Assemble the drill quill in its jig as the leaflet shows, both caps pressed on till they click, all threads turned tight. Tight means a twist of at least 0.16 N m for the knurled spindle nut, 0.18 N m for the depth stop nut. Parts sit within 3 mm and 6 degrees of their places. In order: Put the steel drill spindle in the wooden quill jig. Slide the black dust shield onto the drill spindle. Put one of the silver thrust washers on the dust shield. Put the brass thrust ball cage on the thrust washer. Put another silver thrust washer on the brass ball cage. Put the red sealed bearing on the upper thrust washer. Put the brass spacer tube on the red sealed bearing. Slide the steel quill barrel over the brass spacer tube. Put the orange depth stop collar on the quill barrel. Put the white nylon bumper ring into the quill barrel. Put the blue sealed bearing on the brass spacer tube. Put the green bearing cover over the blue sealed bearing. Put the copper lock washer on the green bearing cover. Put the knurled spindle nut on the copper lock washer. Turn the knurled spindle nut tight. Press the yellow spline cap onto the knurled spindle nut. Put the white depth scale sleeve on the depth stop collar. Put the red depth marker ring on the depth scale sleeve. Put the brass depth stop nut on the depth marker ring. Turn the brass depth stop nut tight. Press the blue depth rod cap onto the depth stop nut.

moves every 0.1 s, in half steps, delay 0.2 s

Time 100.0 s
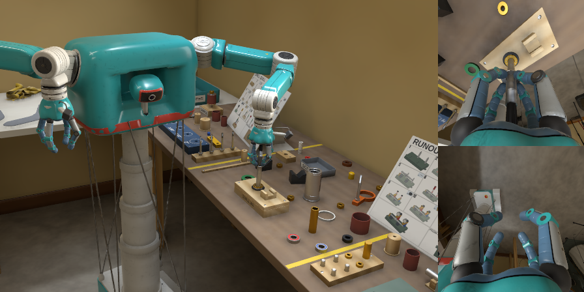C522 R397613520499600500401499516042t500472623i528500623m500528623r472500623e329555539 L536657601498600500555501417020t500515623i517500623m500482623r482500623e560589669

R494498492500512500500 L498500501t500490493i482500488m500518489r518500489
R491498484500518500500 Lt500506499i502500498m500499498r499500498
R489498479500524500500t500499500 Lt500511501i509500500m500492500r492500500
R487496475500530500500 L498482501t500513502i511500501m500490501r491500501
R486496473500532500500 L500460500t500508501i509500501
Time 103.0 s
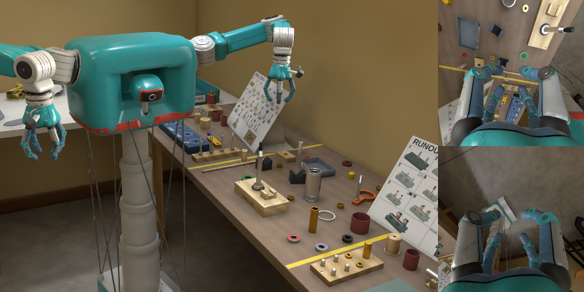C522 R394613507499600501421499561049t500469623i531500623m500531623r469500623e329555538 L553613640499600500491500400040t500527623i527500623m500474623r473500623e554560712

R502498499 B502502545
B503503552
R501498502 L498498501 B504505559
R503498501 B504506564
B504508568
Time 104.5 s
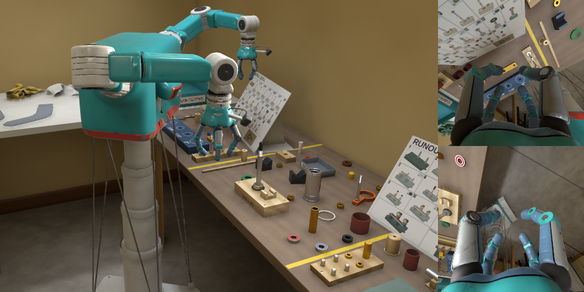C522 R503613517499600500401499490049t500469623i531500623m500531623r469500623e431555494 L527613723500600499562500422040t500527623i527500623m500474623r473500623e480560775

B505531552
R498498501 B505533545
B504534538
B502536532
L500496500 B501538525
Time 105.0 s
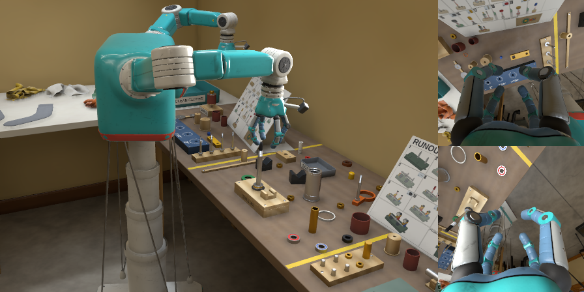C522 R537612539499600500407499464049t500469623i531500623m500531623r469500623e475555499 L506613744500600499580500441040t500527623i527500623m500474623r473500623e446560781

B500539522
B500540515
R499498498 L502500499 B499541509
B498542502
hold
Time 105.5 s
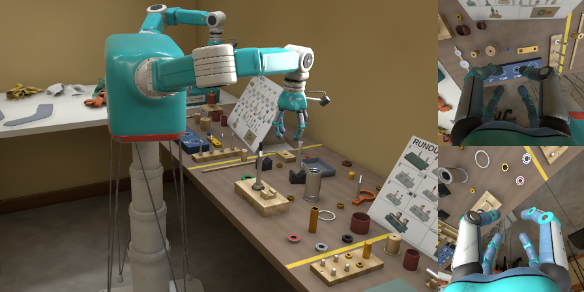C522 R552613553499600500412499453049t500469623i531500623m500531623r469500623e497555505 L495612752500600499587500451040t500527623i527500623m500474623r473500623e429560781

L497496499
R497498499
hold
hold
hold
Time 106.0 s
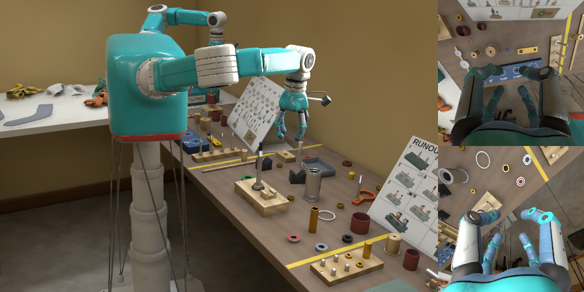C522 R552613552499600500412499453049t500469623i531500623m500531623r469500623e498555505 L497613752500600499587500451040t500527623i527500623m500474623r473500623e430560781

hold
R504514494500504500500 B500500500
R509532485500508500500
R517556473500514500500
R521572473500516500500 L492498501500498500500
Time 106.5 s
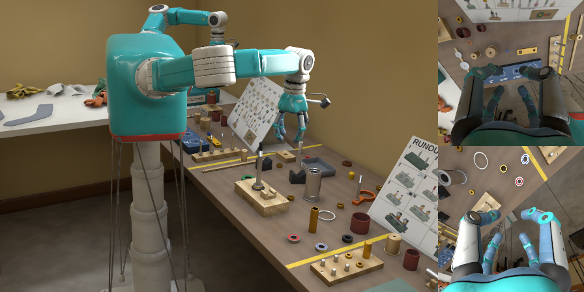C522 R551615549499600499410499457049t500469623i531500623m500531623r469500623e497556505 L500612751500600499586499449040t500527623i527500623m500474623r473500623e432560782

R518580472501518497500 L484496503
R521588464501520497500 L494496501
R522594460500522500500 L504498498500502500500
R521596464500524500500 L504498500
R511596475499524498500 L500498500
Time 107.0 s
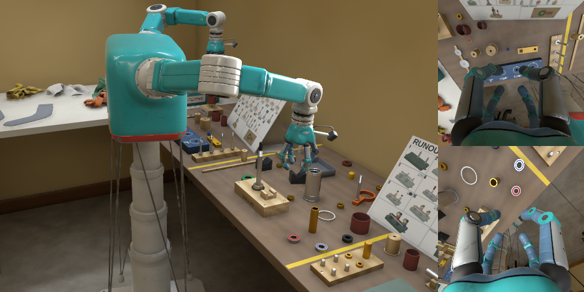C522 R559636542499600500405499470049t500469623i531500623m500531623r469500623e501561505 L496613752500600499587500451040t500527623i527500623m500474623r473500623e430560781

R501596487499522498500e524534509 L497496499
R497600493500522500500e528534514 L499496498
R499598498502522499500
R500586500501518497500
R497572499499516498500
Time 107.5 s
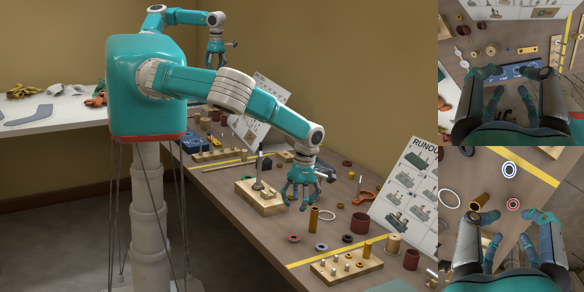C522 R561663537499600500400499491049t500469623i531500623m500531623r469500623e507570507 L496612752500600499587500451040t500527623i527500623m500474623r473500623e430560781

R497552499499512498500 L497498499
R498536501500508500500
R498520501500504500500
R498508501500502500500
hold
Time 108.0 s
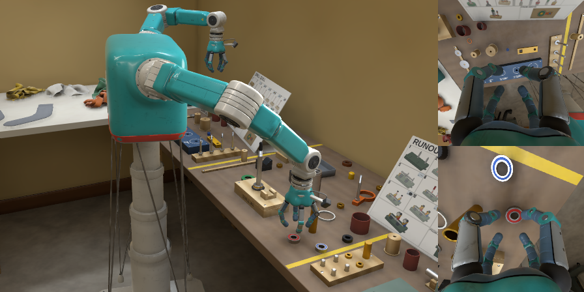C522 R561679538500600500400500502049t500469623i531500623m500531623r469500623e512579511 L497613752500600499587500451040t500527623i527500623m500474623r473500623e430561781

R500498500
hold
hold
hold
R492514497
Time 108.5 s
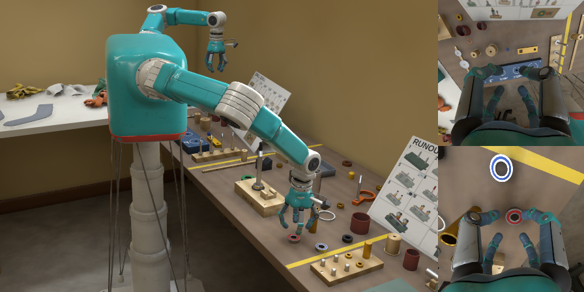C522 R561680538500600500400500503049t500469623i531500623m500531623r469500623e513580511 L497613752500600499587500451040t500527623i527500623m500474623r473500623e430561781

R486530493
R489538494
R494536496
R497526499
R498516501
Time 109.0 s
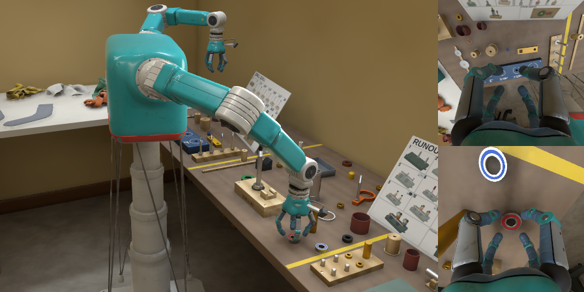C522 R559686537500600500400500503049t500469623i531500623m500531623r469500623e513583511 L497613752500600499587500451040t500527623i527500623m500474623r473500623e430561781

R500506500501502497500
hold
R498502501500500500500
hold
Rt500504500i497500500m500497500r504500500
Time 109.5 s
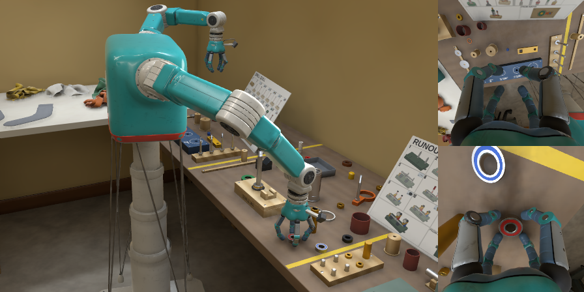C522 R559690536501600500400501503049t500469623i531500623m500531623r469500623e514586512 L497613752500600499587500451040t500527623i527500623m500474623r473500623e430561781

Rt500505500i496500500m500496500
Rt500505500r504500500
Rt500505500i496500500m500496500r504500500
Rt500505500i496500500m500496500r504500500
Rt500505500i496500500m500496500r504500500
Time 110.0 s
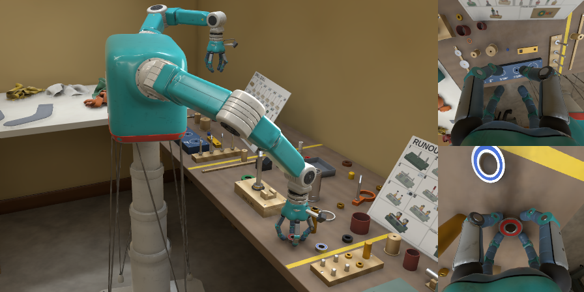C522 R559690536500600499400500503041t500474623i529500623m500528623r473500623e514586512 L497613752500600499587500451040t500527623i527500623m500474623r473500623e430561781

Rt500501500i496500500m500496500r505500500
Ri499500500m500501500r499500500
Rt500507497i492500497m500492497r508500497
Rt500513494i484500493m500483493r516500492
Rt500517492i478500489m500477489r523500488
